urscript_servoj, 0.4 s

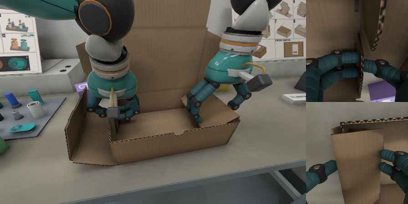R joints 104 52 -110 103 98 -54 -34, 447 -145 54, 1 4 -100, -19 98 3, 60, tips 0 -36 134, 12 41 142, -12 42 142. L joints 89 40 -92 106 63 -78 11, 459 92 39, 30 14 -94, -19 98 9, 0, tips 0 12 129, 12 -4 130, -12 -3 129. Torso joints 478. Base. Head 0 33. Camera 196 0 252, 84 0 -55, 0 -100 0
servoj([1.8107, 0.9025, -1.9263, 1.7908, 1.7023, -0.9424, -0.5966]) # right
rq_move(133) # right
set_thumb([0.000, -0.036, 0.134]) # right
set_index([0.012, 0.041, 0.142]) # right
set_middle([-0.012, 0.042, 0.142]) # right
servoj([1.5558, 0.7066, -1.5996, 1.8570, 1.0913, -1.3686, 0.1895]) # left
rq_move(255) # left
set_thumb([0.000, 0.012, 0.129]) # left
set_index([0.012, -0.004, 0.130]) # left
set_middle([-0.012, -0.003, 0.129]) # left
set_torso([0.478])
set_base([0.000, 0.000, 0.0000])
set_head([0.0003, 0.5790])

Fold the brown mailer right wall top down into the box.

servoj([1.7889, 0.9476, -1.9241, 1.8446, 1.6274, -0.8545, -0.5587]) # right
rq_move(138) # right
set_thumb([0.000, -0.034, 0.131]) # right
set_middle([-0.012, 0.041, 0.143]) # right
servoj([1.5498, 0.6993, -1.6081, 1.8471, 1.0869, -1.3663, 0.1862]) # left
set_thumb([0.000, -0.007, 0.116]) # left
set_index([0.012, 0.010, 0.121]) # left
set_middle([-0.012, 0.009, 0.121]) # left
set_base([0.000, 0.000, 0.0001])
